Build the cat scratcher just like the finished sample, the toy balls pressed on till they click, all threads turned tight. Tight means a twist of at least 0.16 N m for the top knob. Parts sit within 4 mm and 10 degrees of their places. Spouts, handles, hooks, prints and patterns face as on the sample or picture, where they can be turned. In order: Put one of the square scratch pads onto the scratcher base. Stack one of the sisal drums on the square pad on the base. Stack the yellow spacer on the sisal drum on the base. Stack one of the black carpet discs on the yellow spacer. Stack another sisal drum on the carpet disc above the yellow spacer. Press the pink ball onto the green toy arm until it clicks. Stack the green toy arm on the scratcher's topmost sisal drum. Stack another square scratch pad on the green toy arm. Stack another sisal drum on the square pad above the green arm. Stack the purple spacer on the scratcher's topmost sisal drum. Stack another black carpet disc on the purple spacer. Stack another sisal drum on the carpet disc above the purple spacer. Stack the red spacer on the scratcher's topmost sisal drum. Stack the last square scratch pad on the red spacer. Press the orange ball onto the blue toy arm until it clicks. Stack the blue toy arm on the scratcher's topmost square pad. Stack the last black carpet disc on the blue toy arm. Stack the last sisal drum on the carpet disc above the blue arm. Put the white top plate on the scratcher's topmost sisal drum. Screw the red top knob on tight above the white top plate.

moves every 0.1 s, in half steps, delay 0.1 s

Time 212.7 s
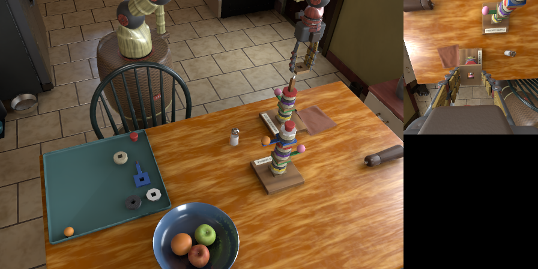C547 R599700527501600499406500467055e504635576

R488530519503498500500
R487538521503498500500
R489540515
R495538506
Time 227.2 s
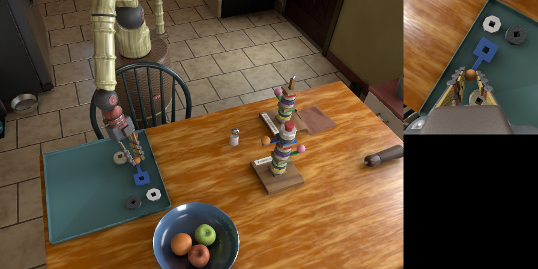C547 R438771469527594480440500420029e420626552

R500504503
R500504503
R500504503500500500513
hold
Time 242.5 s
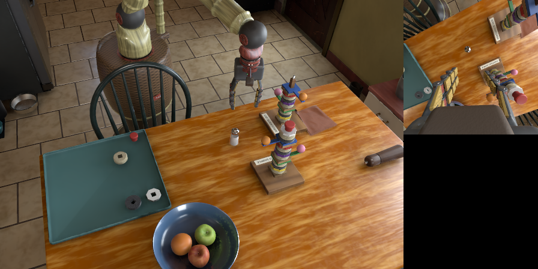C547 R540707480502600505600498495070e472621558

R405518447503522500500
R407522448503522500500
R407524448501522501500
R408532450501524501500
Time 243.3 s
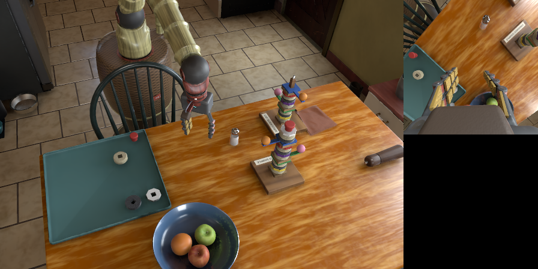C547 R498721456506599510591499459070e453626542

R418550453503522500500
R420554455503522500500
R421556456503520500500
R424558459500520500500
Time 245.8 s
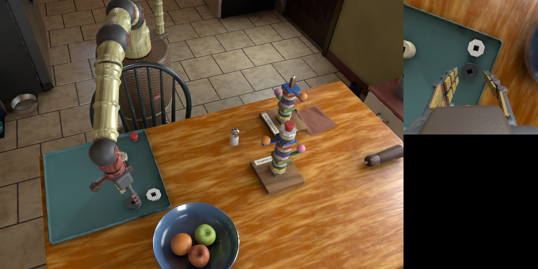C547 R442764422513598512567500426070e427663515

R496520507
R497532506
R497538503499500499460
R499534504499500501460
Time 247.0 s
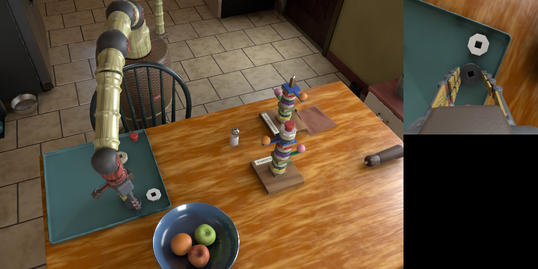C547 R441775423513598511567500426057e426669513

hold
hold
R499482504
R499466504
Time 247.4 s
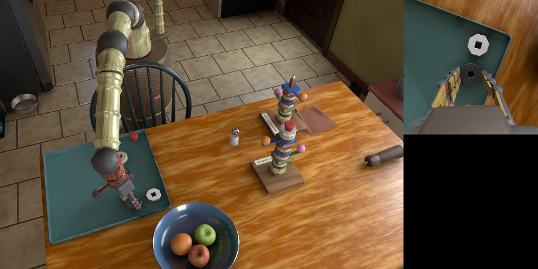C547 R441774423513598512567500426057e427668513

R502438504
R506418508
R522402517500502500500
R540404530500506500500
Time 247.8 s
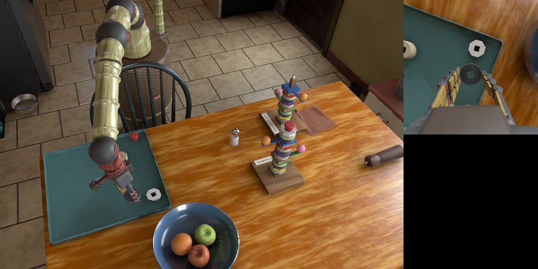C547 R443759424513598511566499425057e427657517

R558418544501508501500
R571434553501510501500
R581450557501512499500
R585458561501512499500
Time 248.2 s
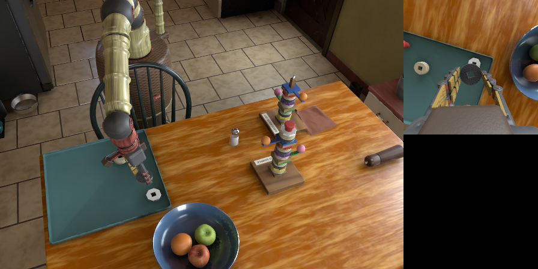C547 R458744434514599510560500420057e434641526

R585462561503510500500
R585460561501510501500
R585460561500512500500
R584460562501512499500
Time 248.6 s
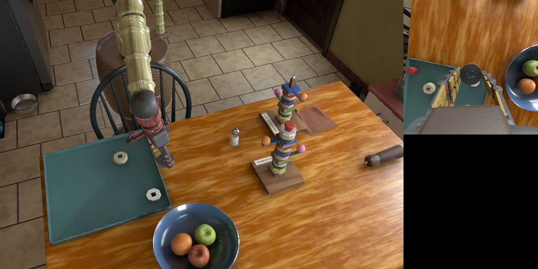C547 R477737447514599509553500415057e442630537

R584460562501510499500
R585462561501510499500
R588462561501510499500
R585462561501510499500
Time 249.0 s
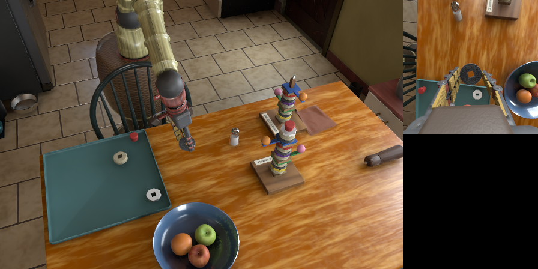C547 R493730459515599508547500412057e448623544

R585460561500512500500
R585460561500512500500
R585460561501510499500
R585462561501510499500
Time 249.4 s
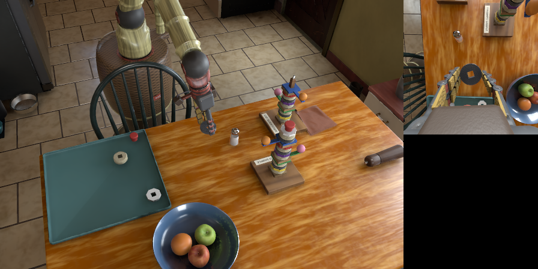C547 R512722472516599507539500408057e455617554

R584462559501512499500
R584462559500512500500
R584462559500510500500
R584460559501510499500
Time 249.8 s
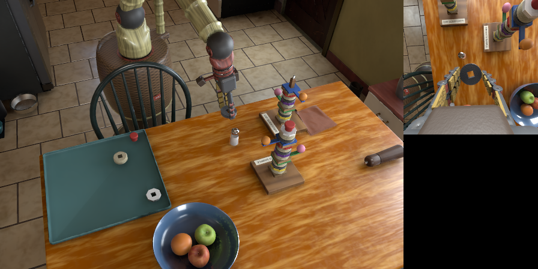C547 R531715484516599505531500405057e461614562

R582460561501510499500
R581462559501510499500
R582464558500512497500
R582464558500512497500
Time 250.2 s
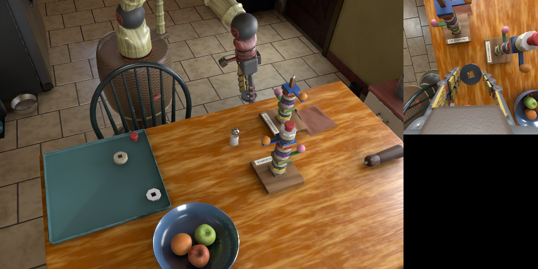C547 R550707498517599504523500403057e468612569

R584466559500510500500
R584470559500510500500
R585476561501512499500
R585478561500510497500
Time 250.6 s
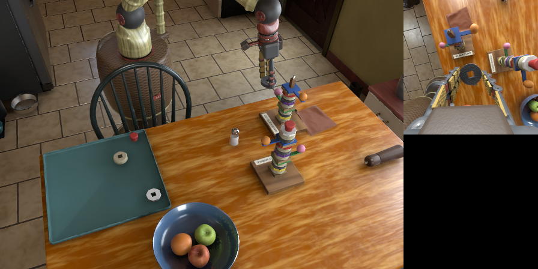C547 R569701511517599502515500401057e476613574

R585482561501508499500
R585486561501506499500
R581490557501504499500
R569494552500504497500
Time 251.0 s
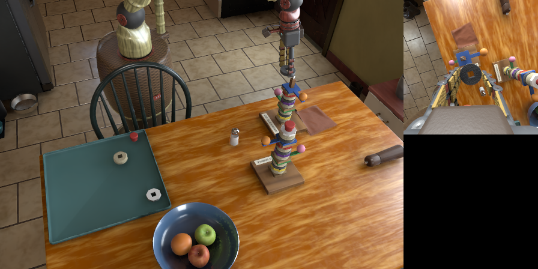C547 R591698525517599502508501400057e489619578

R550494537
R528496523
R508496510
R499496501
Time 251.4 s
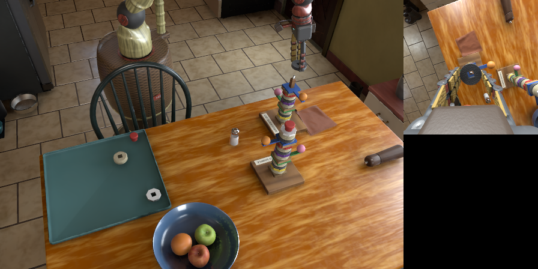C547 R599698531518598502507500400057e493622580

hold
hold
hold
hold
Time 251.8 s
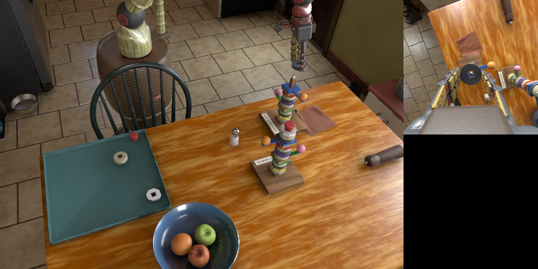C547 R599698531518598502507500400057e494622580

R494496500
R493496499
hold
hold
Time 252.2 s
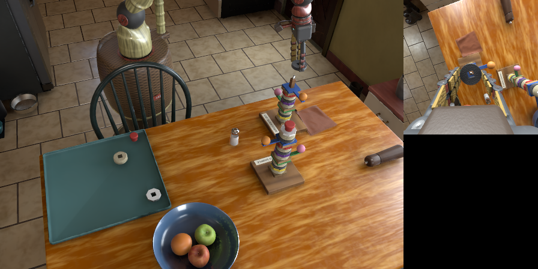C547 R599698531518598502507500400057e493621580

hold
R493508499
R489522501499498501500
R486536501
R487544499500498500500
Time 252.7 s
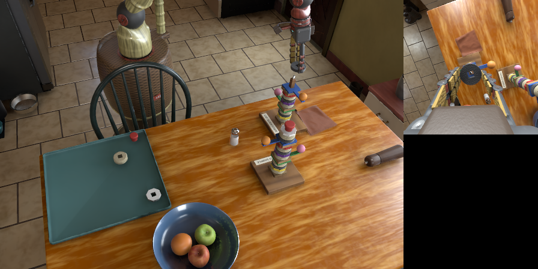C547 R598701531517598501508500400057e493622580

R490544499501498501500
R493538499
R494532500
R496526502
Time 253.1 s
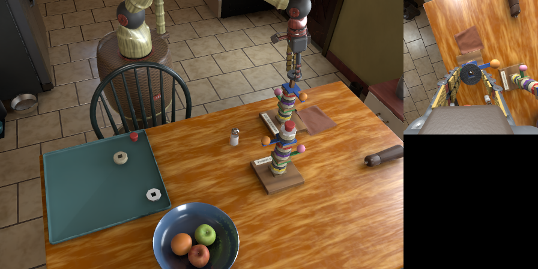C547 R597710530517599502509501400057e494623579

R496530502499500499500
R496542502
R496540502
R497526500500500500516
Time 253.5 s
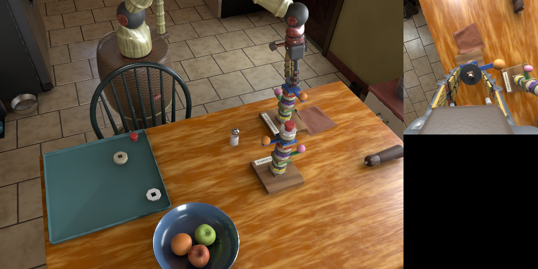C547 R597719531517599502509500400057e495625579

R497508500
hold
hold
hold
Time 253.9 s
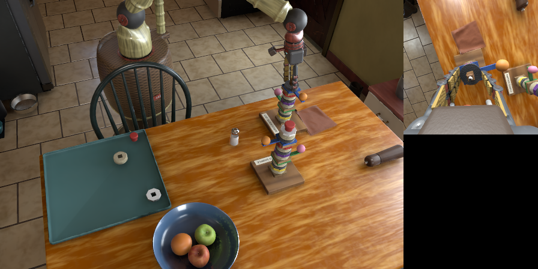C547 R597723531517599502509500400060e495626578

hold
hold
hold
R487488499
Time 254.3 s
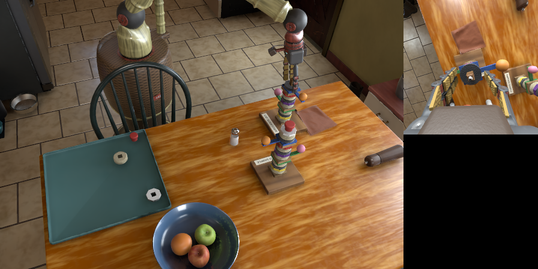C547 R597723531517599502509500400073e495626578

R473478497
R450462496
R430450494500500500492
R412458488
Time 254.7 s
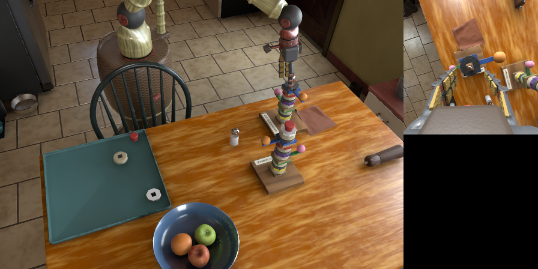C547 R590718530517599501509500400073e491622579

R400480480
R397506474501498501500
R399520468
R399528466501496501500
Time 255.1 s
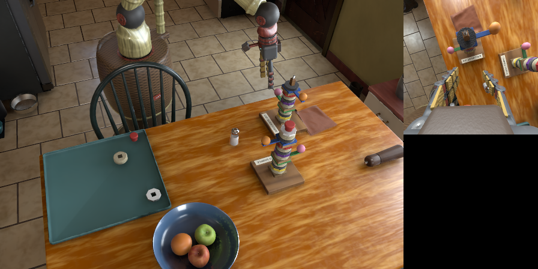C547 R566716524517598502510500400065e474610581

R398528467500496500500
R398528470500496500500
R398526470499494501500
R398526467499494501500
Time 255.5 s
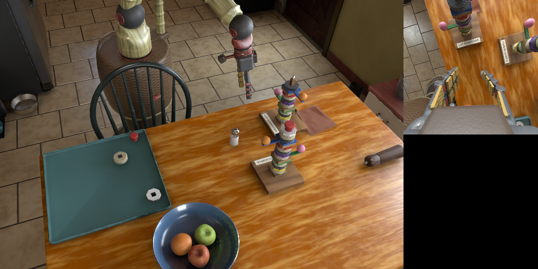C547 R547722517518598503513500401065e466608580

R398528467
R398528467500496500500
R398528470501494501500
R399526468500494503500
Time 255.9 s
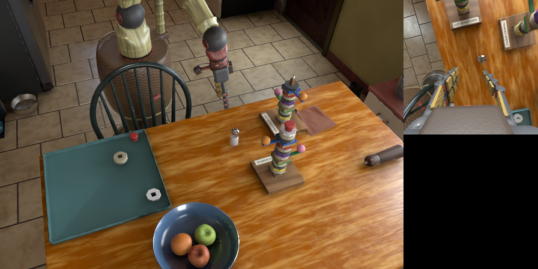C547 R525729510518598503517500401065e457606578

R399528468499496501500
R399528468499496501500
R398528467499494501500
R398528467
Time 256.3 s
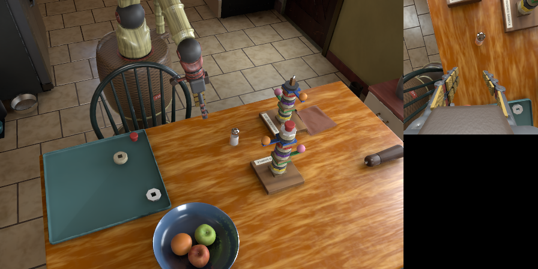C547 R503736503517598504521500402065e449606575

R399528468500496500500
R401528467500494500500
R399528468499494501500
R401528467499496501500
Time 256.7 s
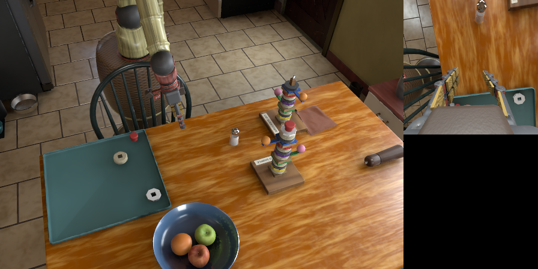C547 R481743496518598505525500403065e441608569

R401528470499496501500
R399528468499494501500
R401528467499494501500
R402528468500496503500
